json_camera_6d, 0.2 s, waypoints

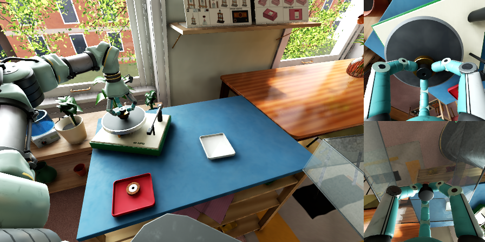R 456 107 236, 0 79 62, -91 -25 32, 15, tips 0 -13 144, 14 10 144, -13 10 145. L -260 -42 707, 0 78 62, 100 -6 7, 32, tips 0 24 132, 21 -11 133, -21 -12 132. Base. Head 24 38. Camera 532, 0 -79 -62
{"right": {"position": [0.456, 0.107, 0.236], "rotation": [-0.409, 0.566, -0.716, -0.913, -0.249, 0.324], "gripper": 0.015, "thumb": [0.000, -0.013, 0.144], "index": [0.014, 0.010, 0.144], "middle": [-0.013, 0.010, 0.145]}, "left": {"position": [-0.260, -0.042, 0.707], "rotation": [-0.087, -0.617, 0.782, 0.996, -0.058, 0.066], "gripper": 0.032, "thumb": [0.000, 0.024, 0.132], "index": [0.021, -0.011, 0.133], "middle": [-0.021, -0.012, 0.132]}, "base": [0.000, 0.000, 0.000], "head": [0.418, 0.664]}

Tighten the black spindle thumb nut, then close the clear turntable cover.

{"right": {"position": [0.455, 0.105, 0.234], "rotation": [-0.409, 0.566, -0.716, -0.913, -0.250, 0.324], "gripper": 0.042, "thumb": [0.003, 0.016, 0.124], "index": [-0.033, -0.015, 0.083], "middle": [0.033, -0.013, 0.093]}, "left": {"position": [-0.261, -0.042, 0.707], "rotation": [-0.701, -0.441, 0.561, 0.713, -0.437, 0.548], "gripper": 0.033, "thumb": [0.000, 0.024, 0.132], "index": [0.022, -0.012, 0.133], "middle": [-0.021, -0.011, 0.132]}, "base": [0.000, 0.000, 0.000], "head": [0.418, 0.664]}
